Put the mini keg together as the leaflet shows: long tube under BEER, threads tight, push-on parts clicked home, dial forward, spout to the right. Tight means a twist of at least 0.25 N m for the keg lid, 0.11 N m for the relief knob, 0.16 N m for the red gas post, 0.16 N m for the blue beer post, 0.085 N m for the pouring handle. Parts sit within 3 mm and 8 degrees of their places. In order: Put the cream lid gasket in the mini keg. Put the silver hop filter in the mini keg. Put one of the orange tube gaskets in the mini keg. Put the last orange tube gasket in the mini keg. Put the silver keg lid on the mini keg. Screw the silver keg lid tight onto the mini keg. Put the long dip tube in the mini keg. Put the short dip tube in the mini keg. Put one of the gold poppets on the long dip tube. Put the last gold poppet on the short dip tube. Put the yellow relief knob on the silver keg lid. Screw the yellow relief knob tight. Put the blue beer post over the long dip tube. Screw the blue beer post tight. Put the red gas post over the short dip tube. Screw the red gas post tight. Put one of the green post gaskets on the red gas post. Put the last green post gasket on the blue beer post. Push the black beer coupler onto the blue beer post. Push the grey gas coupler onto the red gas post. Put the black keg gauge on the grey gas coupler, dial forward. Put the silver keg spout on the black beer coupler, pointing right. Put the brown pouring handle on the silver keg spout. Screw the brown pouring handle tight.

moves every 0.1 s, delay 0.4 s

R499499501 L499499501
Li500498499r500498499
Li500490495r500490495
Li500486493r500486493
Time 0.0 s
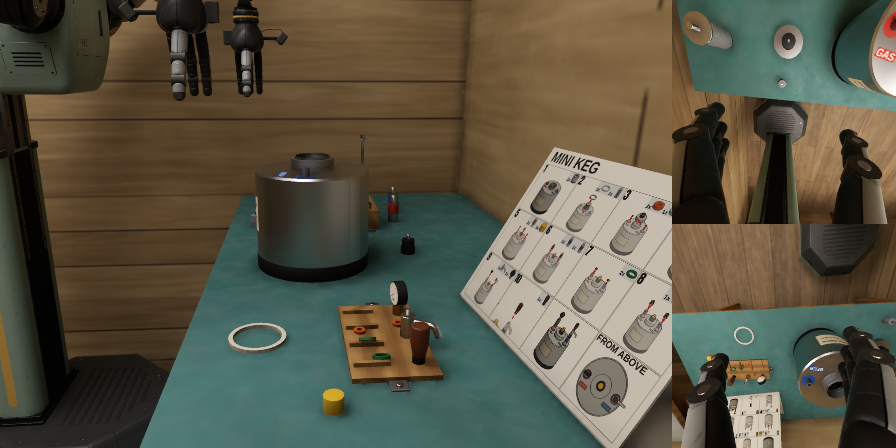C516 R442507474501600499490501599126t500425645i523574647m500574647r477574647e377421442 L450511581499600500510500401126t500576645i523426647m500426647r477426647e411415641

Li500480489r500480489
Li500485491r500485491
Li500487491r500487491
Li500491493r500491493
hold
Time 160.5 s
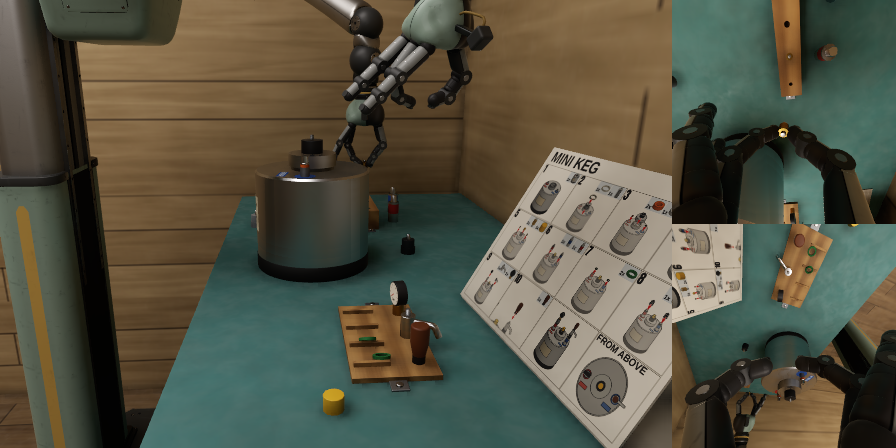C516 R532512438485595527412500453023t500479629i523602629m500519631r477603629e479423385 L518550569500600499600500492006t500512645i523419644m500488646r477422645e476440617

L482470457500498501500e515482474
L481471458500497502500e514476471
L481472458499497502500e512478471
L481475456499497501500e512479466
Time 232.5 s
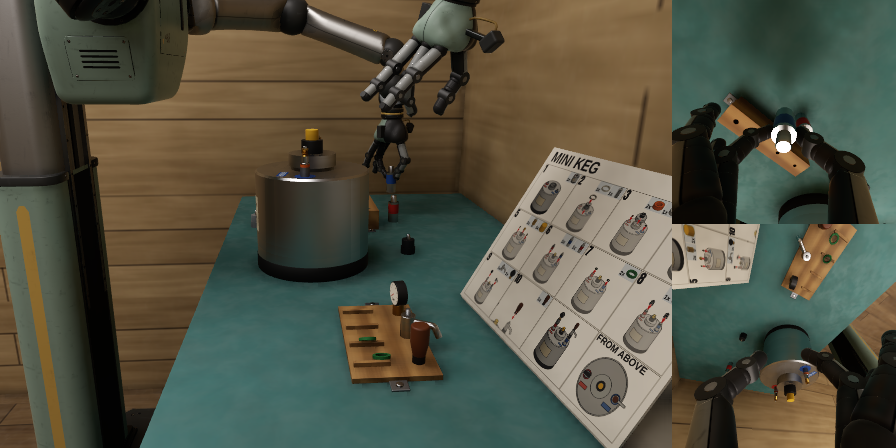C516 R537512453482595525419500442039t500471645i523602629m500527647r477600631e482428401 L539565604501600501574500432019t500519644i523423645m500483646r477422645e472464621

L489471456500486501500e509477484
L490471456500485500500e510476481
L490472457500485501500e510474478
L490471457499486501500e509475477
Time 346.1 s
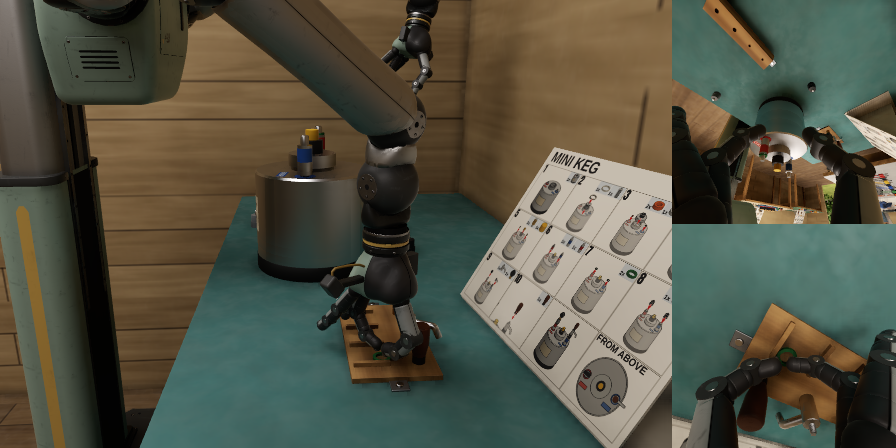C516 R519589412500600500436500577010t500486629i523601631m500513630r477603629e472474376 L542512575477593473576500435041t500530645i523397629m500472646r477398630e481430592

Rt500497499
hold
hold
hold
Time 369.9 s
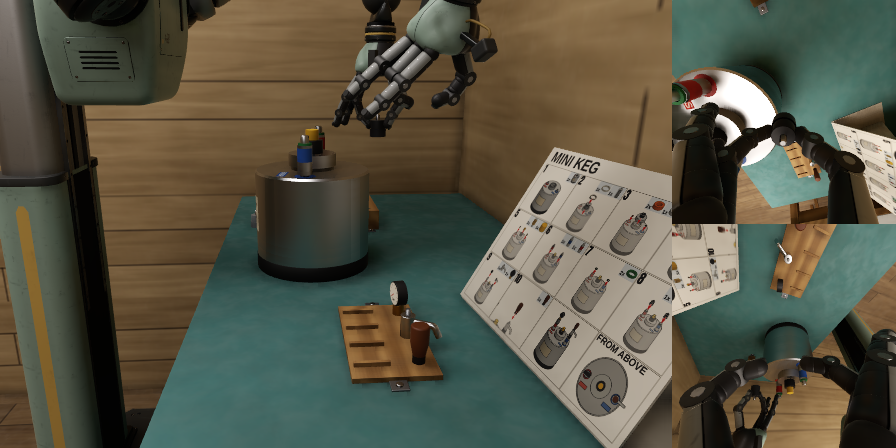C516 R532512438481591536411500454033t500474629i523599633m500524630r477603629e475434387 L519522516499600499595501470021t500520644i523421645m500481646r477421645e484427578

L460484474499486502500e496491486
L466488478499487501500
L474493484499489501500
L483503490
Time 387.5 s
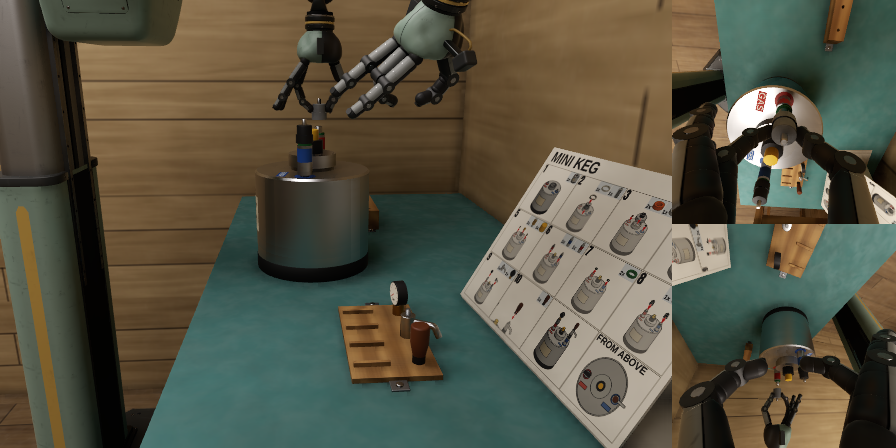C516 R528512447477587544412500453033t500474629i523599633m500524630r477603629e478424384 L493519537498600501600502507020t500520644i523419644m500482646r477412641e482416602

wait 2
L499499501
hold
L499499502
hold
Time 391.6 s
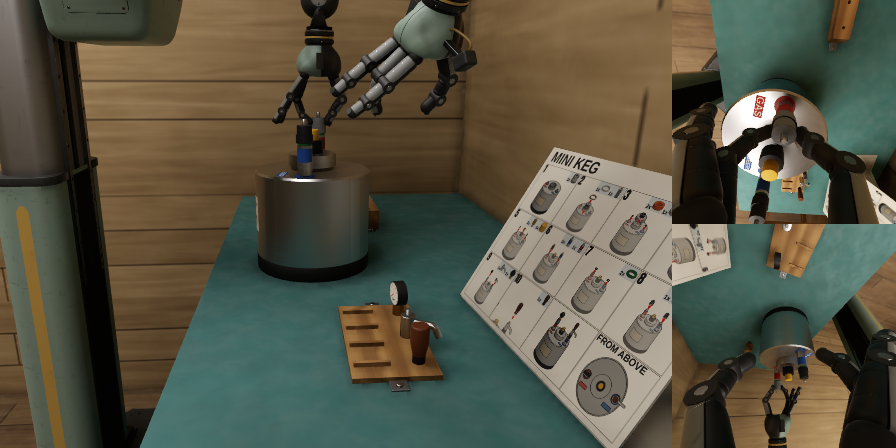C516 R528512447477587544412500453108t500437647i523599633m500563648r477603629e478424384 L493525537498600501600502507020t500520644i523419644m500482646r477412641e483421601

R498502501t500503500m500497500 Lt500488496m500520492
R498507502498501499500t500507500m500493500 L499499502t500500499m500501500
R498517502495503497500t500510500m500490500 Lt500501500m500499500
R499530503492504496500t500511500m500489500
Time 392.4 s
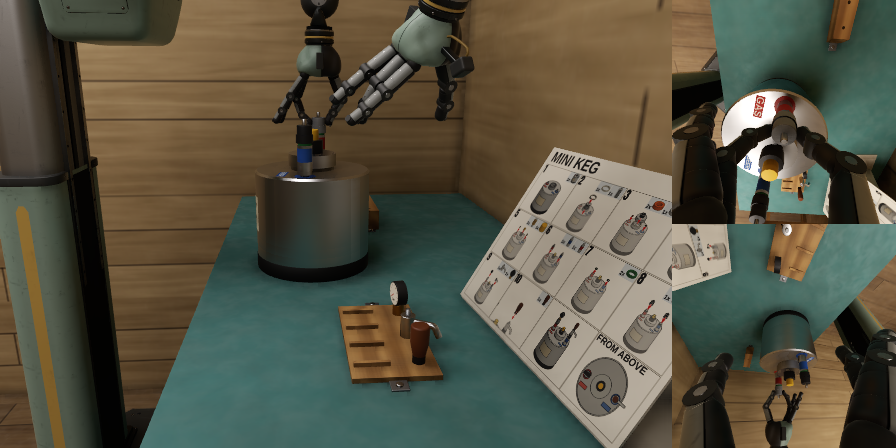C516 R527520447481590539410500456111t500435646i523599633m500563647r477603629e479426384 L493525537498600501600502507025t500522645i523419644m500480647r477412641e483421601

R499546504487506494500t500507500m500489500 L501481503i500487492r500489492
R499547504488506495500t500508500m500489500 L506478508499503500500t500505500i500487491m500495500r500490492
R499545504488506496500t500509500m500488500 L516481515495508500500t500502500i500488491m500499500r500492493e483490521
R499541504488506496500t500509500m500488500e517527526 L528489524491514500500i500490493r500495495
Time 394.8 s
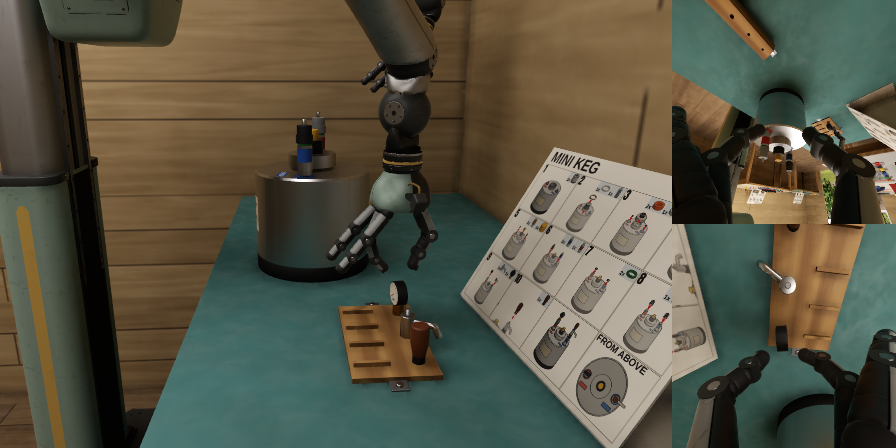C516 R528573449500600500403500475032t500474645i523601631m500524647r477603629e493453403 L542512576471589466576500435042t500531645i523398629m500471647r477399631e487420594

hold
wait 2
L497499499
hold
hold
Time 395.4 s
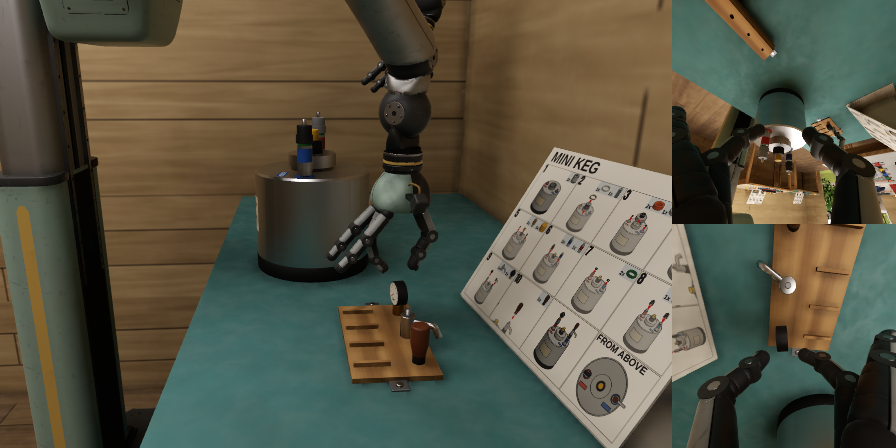C516 R528573449500600500403500475032t500474645i523600631m500524647r477603629e493453403 L542512576471589466576500435042t500531645i523398629m500471647r477399631e487420594

hold
R500505500
R500511500
R500517500500501500500
R500521500
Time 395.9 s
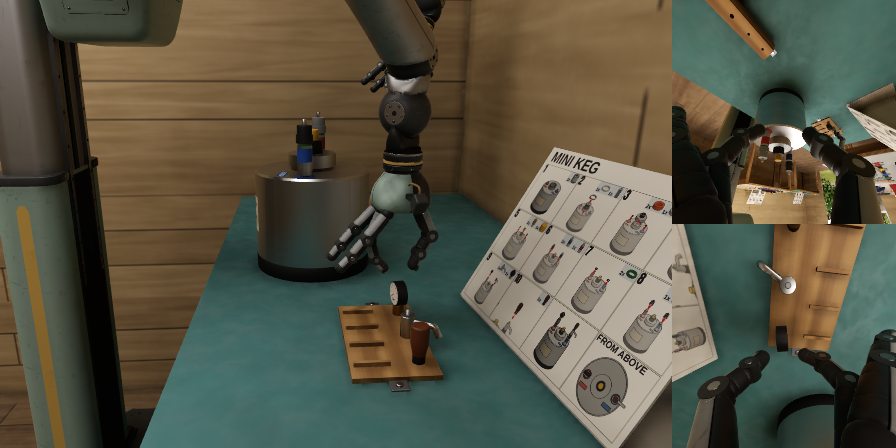C516 R528573449500600500403500475032t500474645i523600631m500524647r477603629e493453403 L541512575471589466576500435042t500531645i523398629m500471647r477399631e486420594

R500519500
R499512500
R499505500
hold
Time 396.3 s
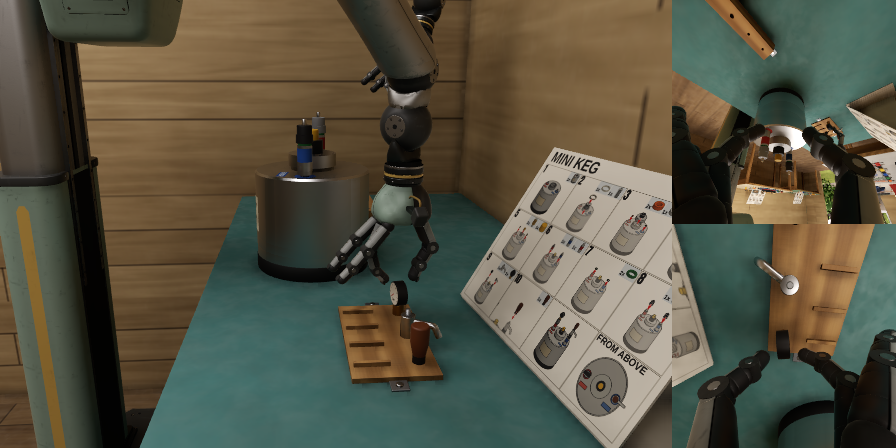C516 R529580449500600500403500476032t500474645i523600631m500524647r477603629e494458406 L542512575471589466576500435042t500531645i523398629m500471647r477399631e486420594

hold
Rt500502500i500502498m500498500
Rt500506500m500495500
hold
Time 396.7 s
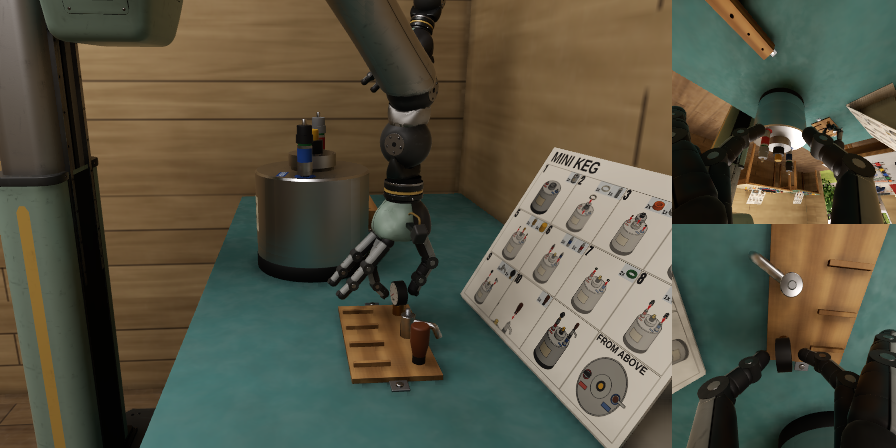C516 R529584449500600500403500476032t500474645i523600631m500524647r477603629e494460407 L541512575471589466576500435042t500531645i523398629m500471647r477399631e486420594

Rt500505500m500495500
Rt500506500i500503497m500495500
Rt500505500m500495500
Rt500505500m500495500
Rt500505500m500495500
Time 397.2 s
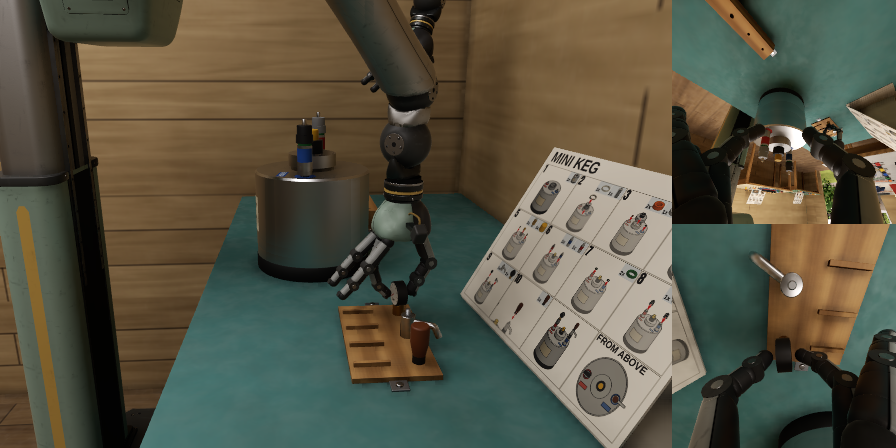C516 R529584449500600500403500476022t500480645i523599632m500519647r477603629e494460407 L542512575471589466576500435042t500531645i523398629m500471647r477399631e486420594

Rt500501500m500499500
Rt500509496i500502498m500486494r500497502
Rt500518491i500499500m500473485r500494505
Rt500524487i500496503m500464478r500494505
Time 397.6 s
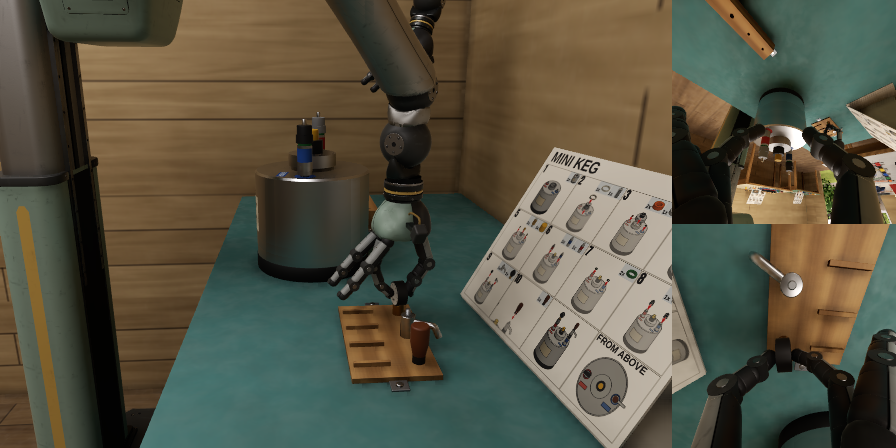C516 R529583449500600500403500476013t500484645i523599632m500515647r477603629e494460407 L541512575471589466576500435042t500531645i523398629m500471647r477399631e486420594

Ri500495504r500494505
Rt500523488i500496503r500494505
Ri500498502r500493505
Ri500498501r500493504
Ri500498501r500493504
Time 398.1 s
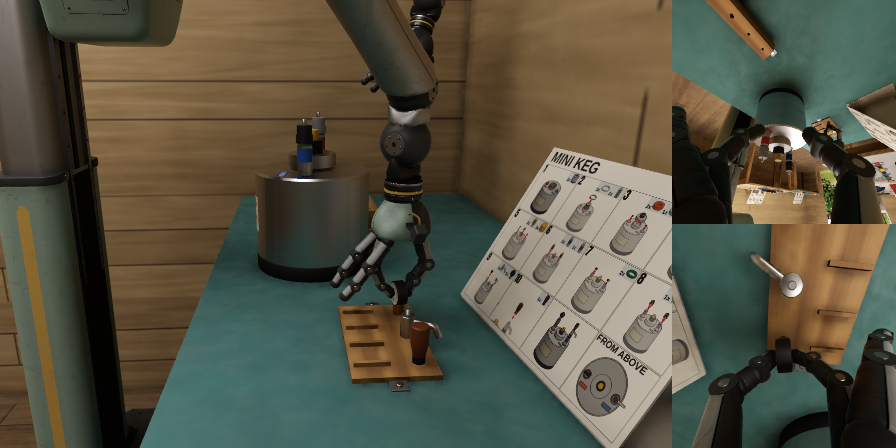C516 R529584449500600500403500476010t500486644i523593637m500513646r477597633e494460407 L542512575471589466576500435042t500531645i523398629m500471647r477399631e486420594

Rr500493504
R499498500r500493504
R499493500r500493504
R499486500
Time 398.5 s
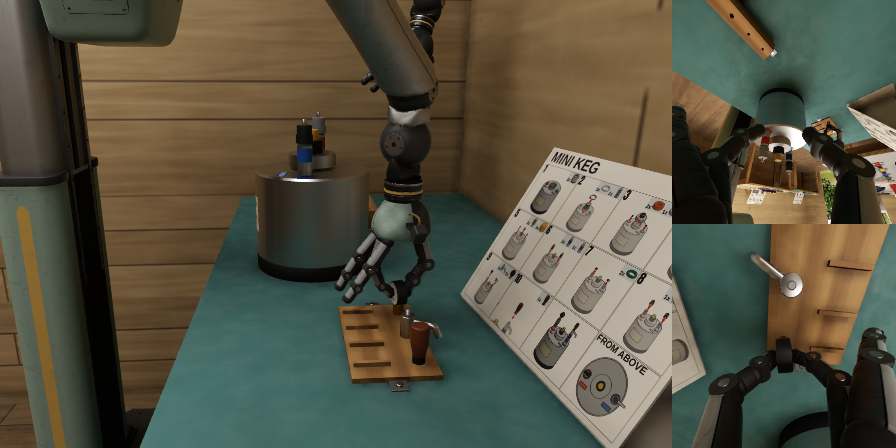C516 R529584449500600500403500476010t500486644i523588640m500513646r477589639e494460407 L541512575471589466576500435042t500531645i523398629m500471647r477399631e486420594

R499483500r500496502
R499484500
R499490499
hold
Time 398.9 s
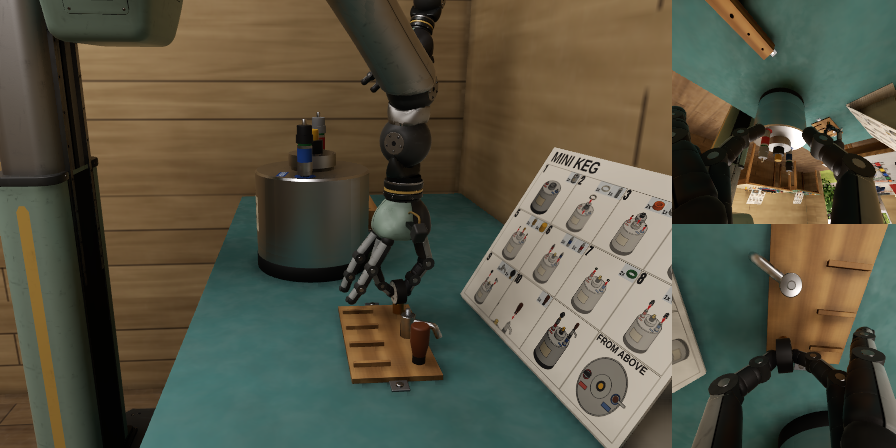C516 R529581449500600500403500476010t500486644i523585643m500513646r477581644e494459406 L542512575471589466576500435042t500531645i523398629m500471647r477399631e486420594

hold
R499493502
R499484506
R501474516500502500500
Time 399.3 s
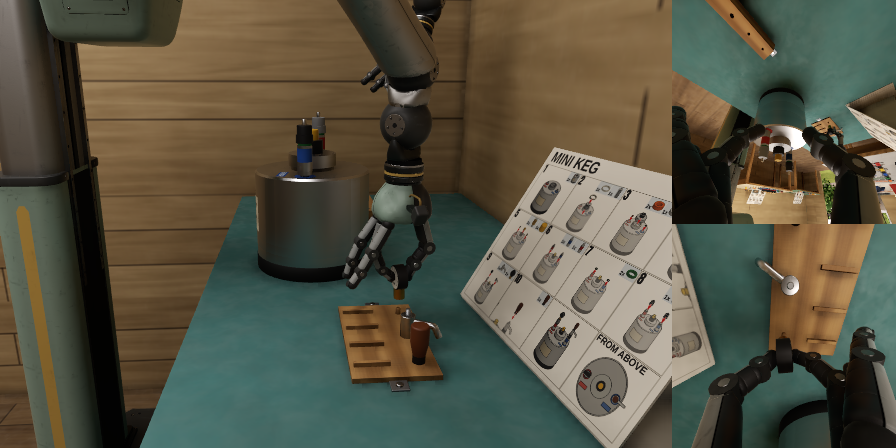C516 R529576449500600500403500476010t500486644i523585643m500513646r477579645e494456404 L541512575471589466576500435042t500531645i523398629m500471647r477399631e486420594

R502467527500504500500e509484514
R502463533499504501500e511482520
R503461534499504501500e511483522
R503460536500504501500e511484523
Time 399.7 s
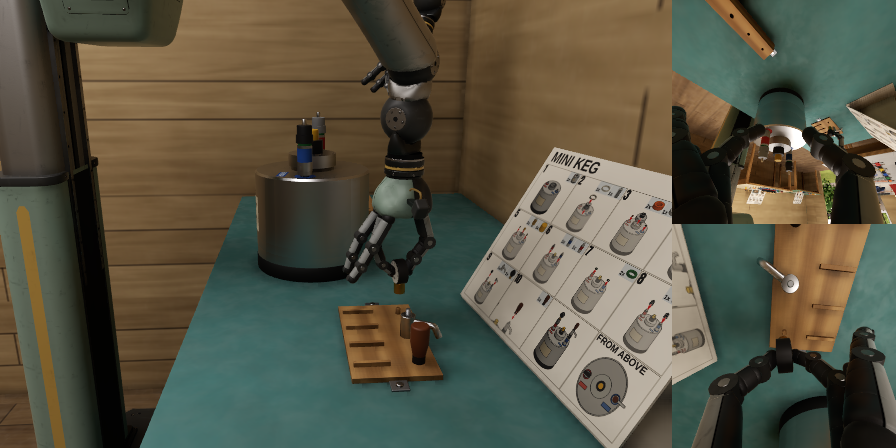C516 R529572451500600500403500476010t500486644i523585643m500513646r477579645e494453404 L542512575471589466576500435042t500531645i523398629m500471647r477399631e486420594

R502461535500504501500e510482524
R498462536500504501500
R495462536500504500500 L498499499
R492463537500504500500
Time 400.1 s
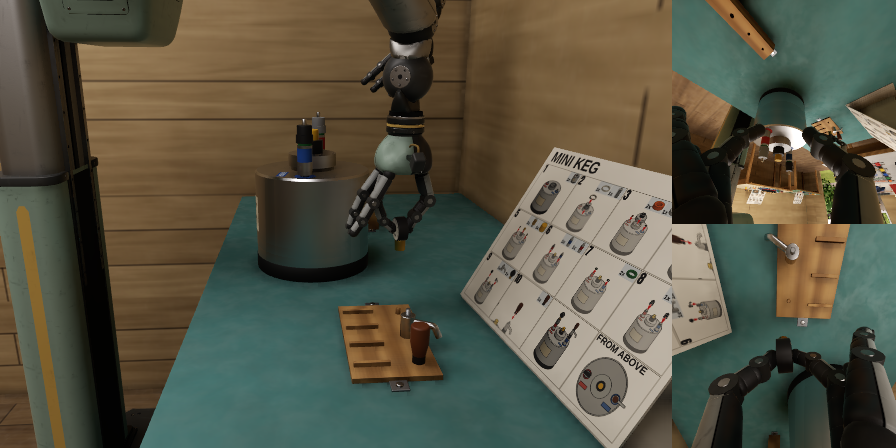C516 R531554468499600500401499483009t500486644i523585643m500513646r477579645e498445412 L542512576471589466576500435042t500531645i523398629m500471647r477399631e486420594

R489465537500504501500e505474529
R485467537500505501500e504473533
R482468538500505501500e501471531
R477471537500504501500e500477530
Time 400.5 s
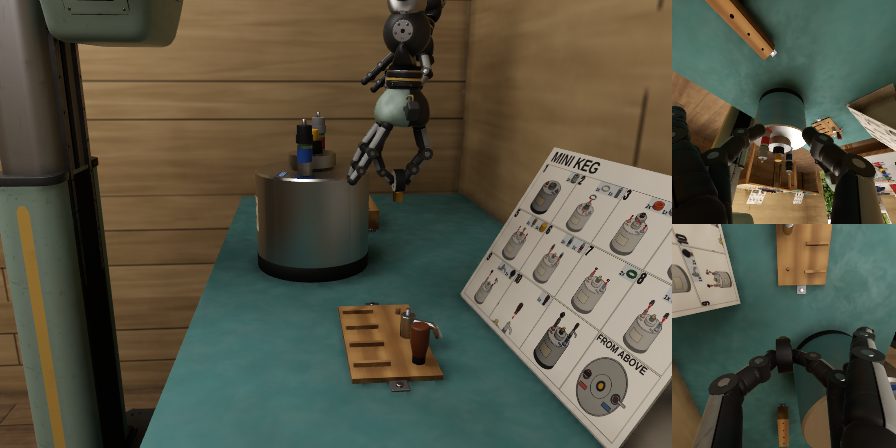C516 R529537484499600500401499489009t500486644i523585643m500513646r477579645e501437422 L542512575471589466576500435042t500531645i523398629m500471647r477399631e486420594

R474471536500504501500e498478530
R473473536500504501500e496477530
R472474535500504501500e496483530
R471474536500504501500e495485529
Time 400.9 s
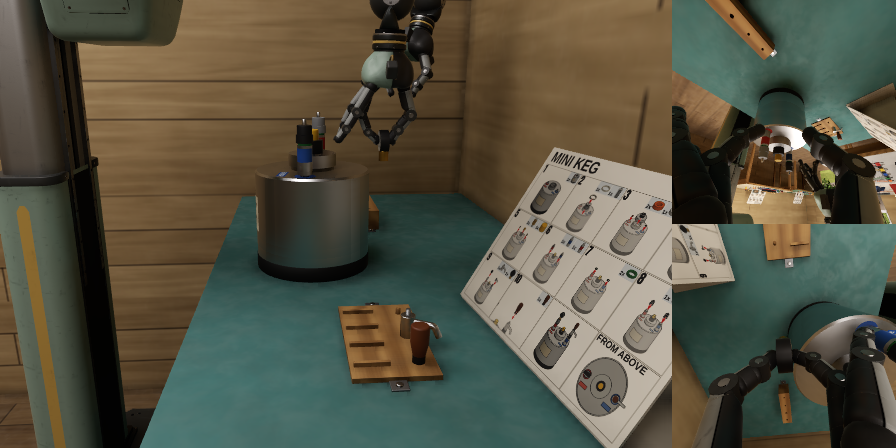C516 R523525499498600500400498496009t500486644i523585643m500513646r477579645e502425435 L542512576471589466576500435042t500531645i523398629m500471647r477399631e486420594

R471475536500504500500e491479531
R471475535500504500500e490480530
R471475534501504501500e491486529
R475479530501504501500
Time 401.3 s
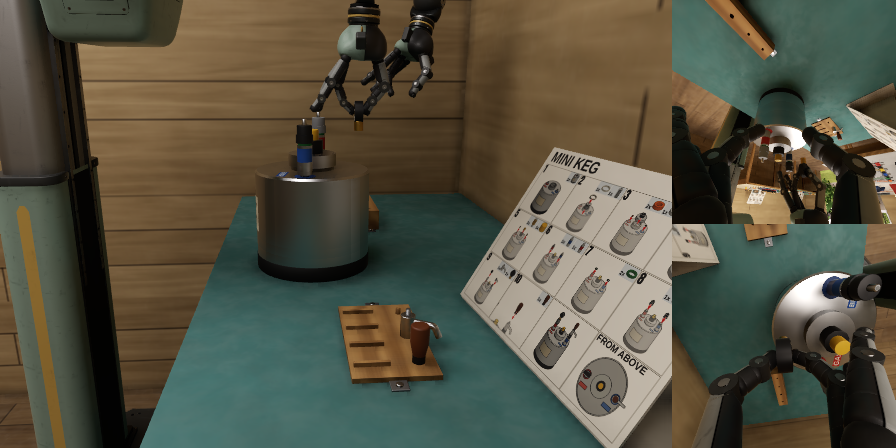C516 R510512517497600500400497503009t500486644i523585643m500513646r477579645e500416448 L542512576471589466576500435042t500531645i523398629m500471647r477399631e486420594

R480485525500504501500e490490523
R486497516e491491519
R491508509e496499512
R495512503
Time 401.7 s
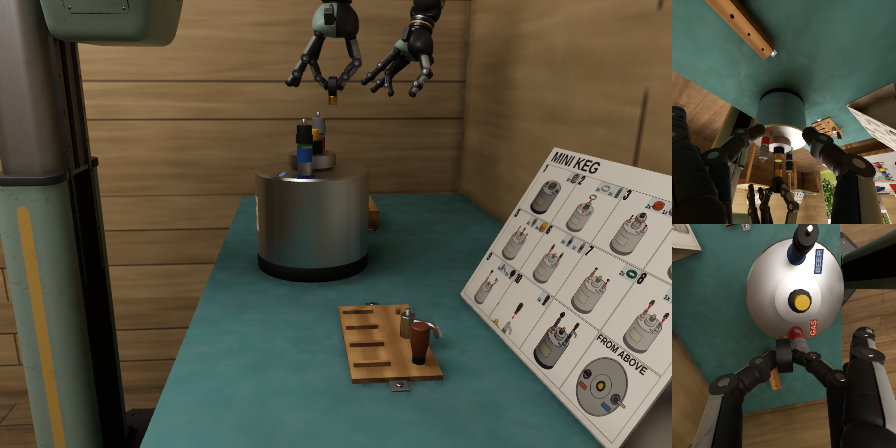C516 R499503531497600501400496508009t500486644i523585643m500513646r477579645e496408461 L541512576471589465576500435042t500531645i523398629m500471647r477399631e487420594

R498512499
R499507498
R499502499501500500500
hold
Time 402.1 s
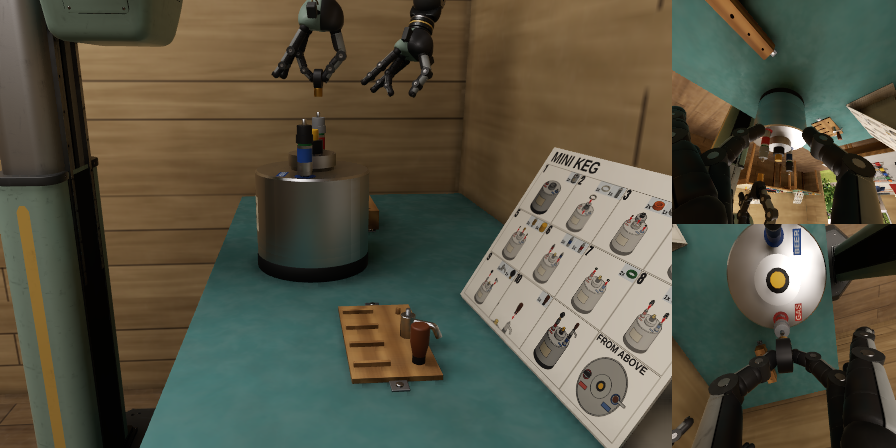C516 R494503538496600500401496511009t500486644i523585643m500513646r477579645e493407467 L541512576471589465576500435042t500531645i523398629m500471647r477399631e487420594

R498499499
hold
hold
hold
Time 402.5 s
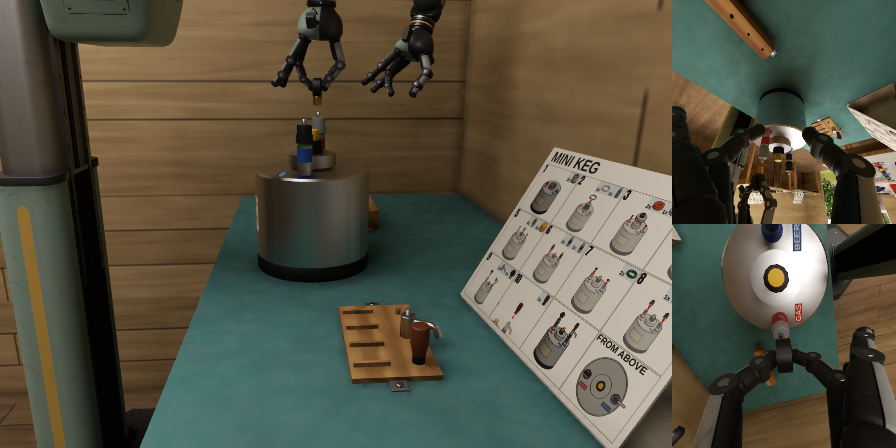C516 R494506538496600501401496511009t500486644i523585643m500513646r477579645e494408467 L542512576471589466576500435042t500531645i523398629m500471647r477399631e486420594

hold
hold
R499499498
hold
R499499498
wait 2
R500502498
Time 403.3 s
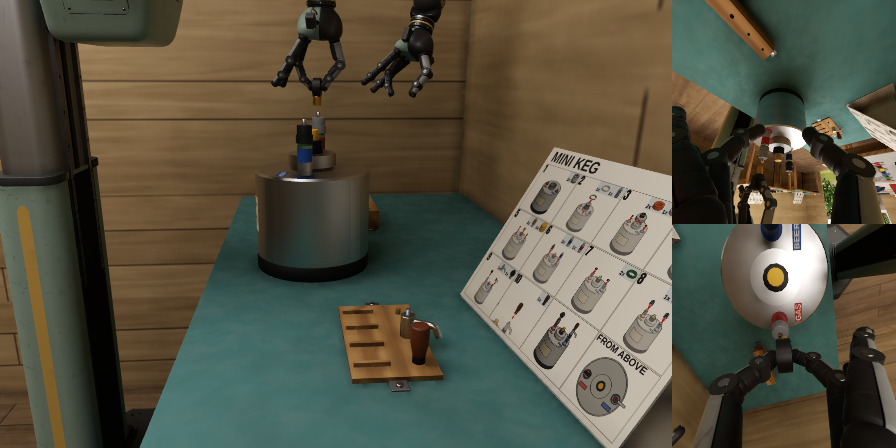C516 R494506538496600501401496511009t500486644i523585643m500513646r477579645e494408466 L542512576471589466576500435042t500531645i523398629m500471647r477399631e486420594

R501506498500501499500
R501507498
R500507498
R499506499
R499505499
hold
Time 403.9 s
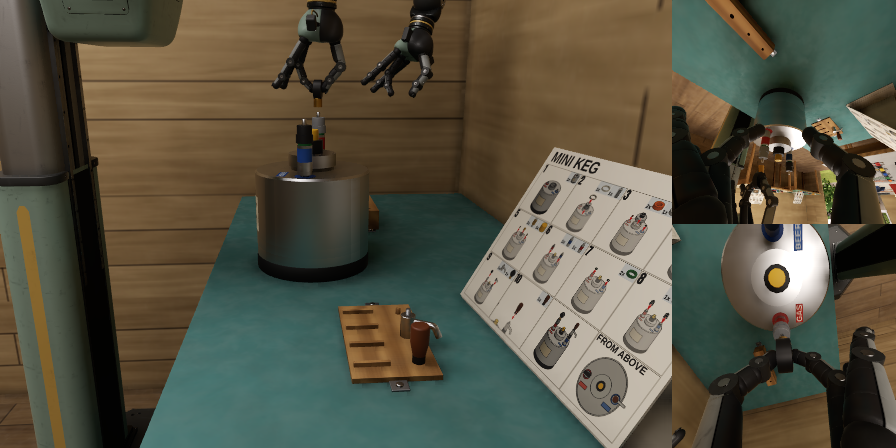C516 R494508537496600501401496512009t500486644i523585643m500513646r477579645e495410467 L541512576471589466576500435042t500531645i523398629m500471647r477399631e486420594

hold
hold
R499502498
R499504498
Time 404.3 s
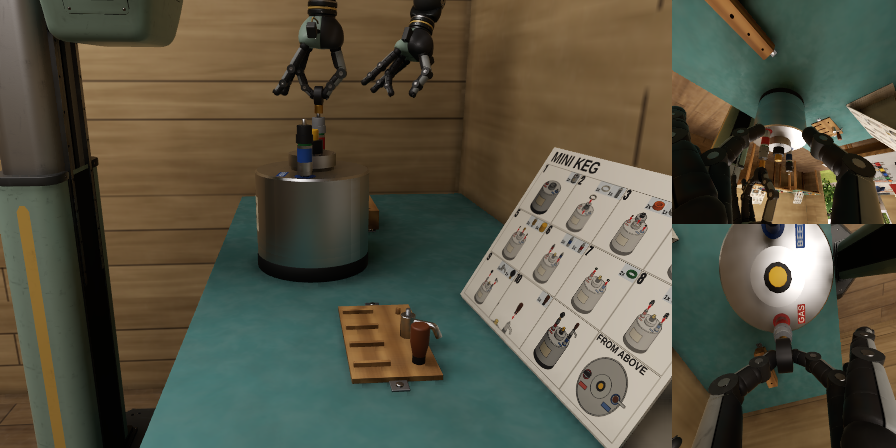C516 R494511537496600501401496512009t500486644i523585643m500513646r477579645e495411467 L542512576471589466576500435042t500531645i523398629m500471647r477399631e486420594

R499505499
R499505499
hold
Rt500521490r500499500
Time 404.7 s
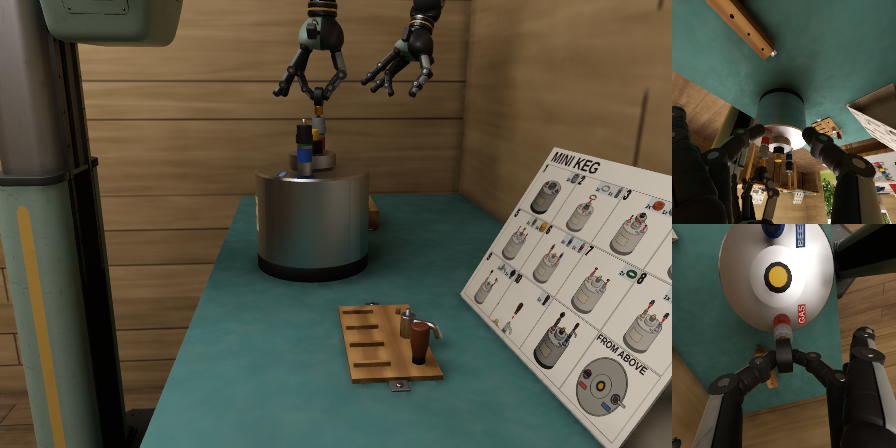C516 R494512537496600501401496512009t500486644i523585643m500513646r477579645e495412467 L541512576471589466576500435042t500531645i523398629m500471647r477399631e486420594

R499503499
hold
hold
R499501498
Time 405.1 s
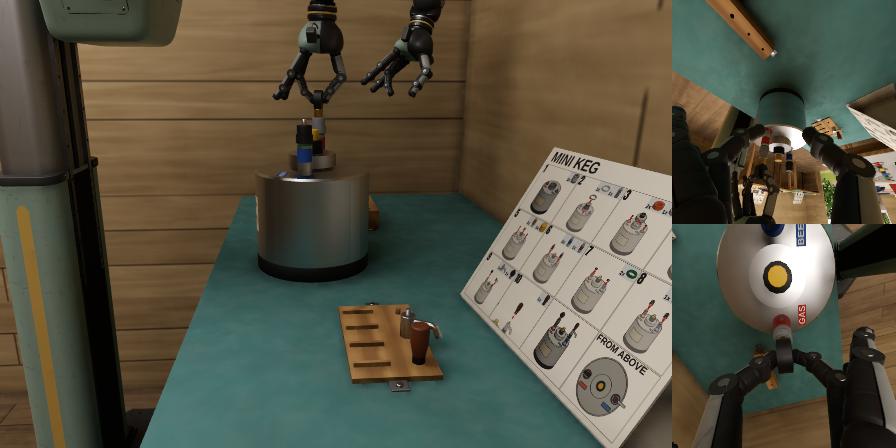C516 R494513537497600501401496512009t500487644i523585643m500514646r477577645e496412467 L541512576471589466576500435042t500531645i523398629m500471647r477399631e487420594

R499500498
R499498499
R499497499
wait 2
Rt500511495i500502499m500480491
R500499499t500500499i500501500m500499500
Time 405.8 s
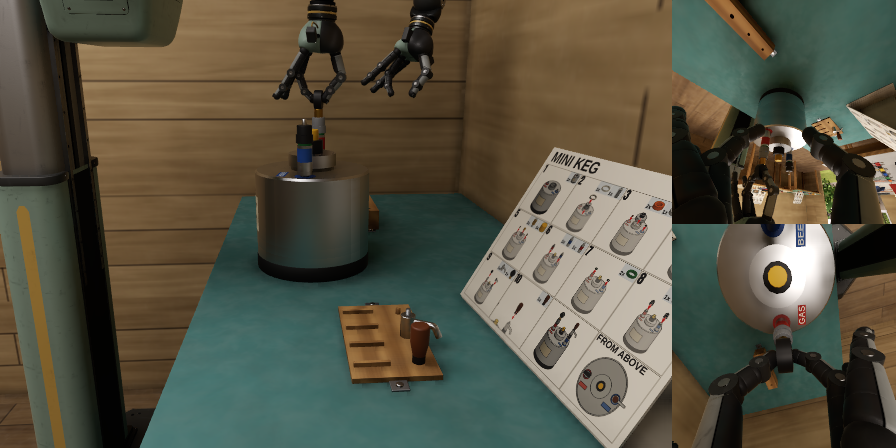C516 R494512537496600501401496512010t500486644i523585643m500513646r477577645e495412467 L542512576471589466576500435042t500531645i523398629m500471647r477399631e487420594

Rt500499500m500501500
hold
R499500498t500499500i500499500m500500499
R499499498t500499500i500501500r500502499
R499491499t500494500i500503498m500503499r500506497
R499484497t500497500i500507496m500501500r500511494
